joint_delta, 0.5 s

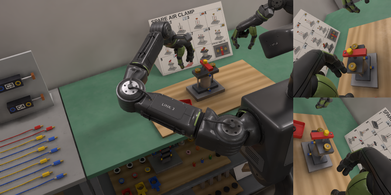R joints 106 54 -84 98 110 -70 5, 484 -167 223, -12 12 -99, 71 71 0, 36, tips 15 22 125, 24 73 126, 7 72 125, -10 40 66, -21 39 59. L joints 107 43 -86 90 114 -69 -8, 500 112 227, -8 -6 -99, -52 85 -1, 41, tips 15 -19 124, 24 -75 125, 7 -74 126, -10 -40 66, -22 -39 59. Torso joints 365. Base. Camera -442 588 910, 75 -22 -63, -38 -92 -12

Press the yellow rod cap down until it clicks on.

R499499500498500500499501t500500500i500500500r500500500l500500500 L525614477578476503622501t500500500i500500500r500500500l501500499 B500500500
